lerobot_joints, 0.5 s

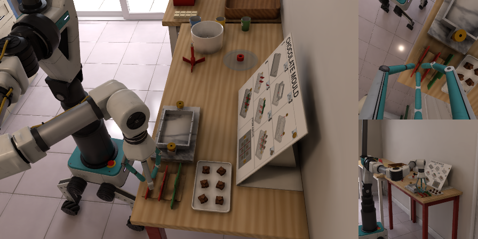R joints 89 76 -79 125 91 -95 45, 483 -369 53, 0 0 -100, 100 7 0, 21, tips 0 -17 200, 15 8 200, -15 8 199. Torso joints 278. Base. Camera 765 -806 847, -24 64 -74, 96 26 -8
{"j1.pos": 88.6, "j2.pos": 75.8, "j3.pos": -78.7, "j4.pos": 125.1, "j5.pos": 91.0, "j6.pos": -94.8, "j7.pos": 45.0, "grip.pos": 12, "thumb_x.pos": 0.0, "thumb_y.pos": -17.3, "thumb_z.pos": 199.5, "index_x.pos": 14.6, "index_y.pos": 8.3, "index_z.pos": 199.7, "middle_x.pos": -14.7, "middle_y.pos": 8.3, "middle_z.pos": 199.5, "t1.pos": 278.4, "forward.pos": 0.0, "left.pos": 0.0, "turn_left.pos": 0.0}

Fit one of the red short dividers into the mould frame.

{"j1.pos": 88.2, "j2.pos": 75.9, "j3.pos": -78.8, "j4.pos": 124.9, "j5.pos": 90.6, "j6.pos": -94.4, "j7.pos": 44.7, "grip.pos": 12, "thumb_x.pos": 0.0, "thumb_y.pos": -17.7, "thumb_z.pos": 200.0, "index_x.pos": 14.6, "index_y.pos": 8.5, "index_z.pos": 199.5, "middle_x.pos": -15.1, "middle_y.pos": 8.4, "middle_z.pos": 199.6, "t1.pos": 278.4, "forward.pos": 0.0, "left.pos": -0.2, "turn_left.pos": 0.0}
